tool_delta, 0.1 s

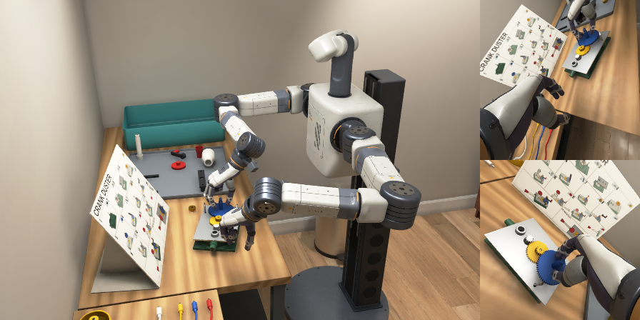R -84 843 1341, -3 100 -1, -97 -3 -22, 28, tips 15 26 124, 24 69 125, 7 68 125, -10 40 61, -22 39 56. L -20 794 1058, 0 100 0, 78 0 -63, 40, tips 15 -20 124, 23 -75 125, 6 -75 125, -10 -41 65, -22 -39 59. Base. Camera 926, -1 45 89, 100 2 0

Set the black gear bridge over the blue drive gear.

R500500500500500500499t500500500i499499501m500499500r500501502l501500502 L500500500500500500501t500500500i500500500m500500500r500500500l500500499 B500500500
